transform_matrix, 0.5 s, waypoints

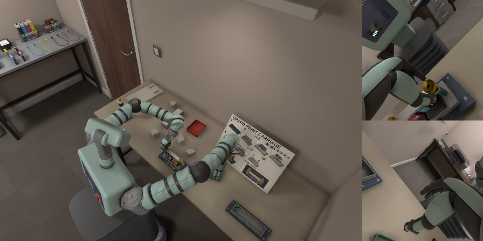R 523 -310 180, 0 1 -100, -96 -30 0, 63, tips 13 2 105, 18 77 106, 3 77 105. L 420 59 104, 0 0 -100, 99 14 0, 21, tips 12 -16 104, 13 -62 105, 6 -36 62. Base. Camera -20 -687 1314, 40 53 -74, 79 -61 -1
right matrix: 0.297 -0.955 -0.001 0.523 -0.955 -0.297 0.007 -0.310 -0.007 -0.001 -1.000 0.180; gripper: 0.063; thumb: 0.013 0.002 0.105; index: 0.018 0.077 0.106; middle: 0.003 0.077 0.105
left matrix: -0.135 0.991 -0.001 0.420 0.991 0.135 0.003 0.059 0.003 -0.001 -1.000 0.104; gripper: 0.021; thumb: 0.012 -0.016 0.104; index: 0.013 -0.062 0.105; middle: 0.006 -0.036 0.062
base: 0.000 0.000 0.000

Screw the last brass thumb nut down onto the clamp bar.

right matrix: 0.297 -0.955 0.000 0.522 -0.955 -0.297 0.005 -0.309 -0.005 -0.001 -1.000 0.180; thumb: 0.013 0.001 0.105; index: 0.018 0.077 0.105
left matrix: -0.950 0.311 0.005 0.420 0.311 0.950 0.002 0.060 -0.004 0.003 -1.000 0.102; gripper: 0.020; thumb: 0.013 -0.016 0.104; middle: 0.006 -0.036 0.061
